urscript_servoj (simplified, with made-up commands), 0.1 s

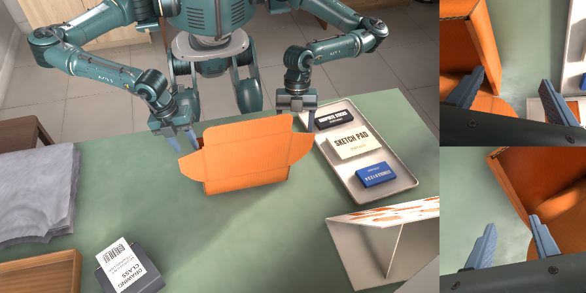R joints 98 50 -100 109 92 -66 75, 473 -157 878, 18 26 -95, 25 92 29, 44. L joints 65 46 -68 119 58 -90 49, 465 158 854, 37 -5 -93, 30 95 6, 74. Torso joints 305. Base. Camera 1078 -139 1617, -62 8 -78, 18 98 -5
right: servoj([1.7020, 0.8744, -1.7495, 1.9056, 1.6048, -1.1544, 1.3042])
right: rq_move(153)
left: servoj([1.1394, 0.7948, -1.1853, 2.0787, 1.0038, -1.5728, 0.8512])
left: rq_move(83)
set_torso([0.305])
set_base([0.000, 0.000, 0.0000])

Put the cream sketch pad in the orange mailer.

right: servoj([1.6416, 0.9627, -1.6575, 1.7531, 1.9489, -1.1945, 1.1885])
left: servoj([1.1596, 0.8848, -1.1796, 2.0518, 1.1310, -1.5260, 0.5489])
left: rq_move(1)
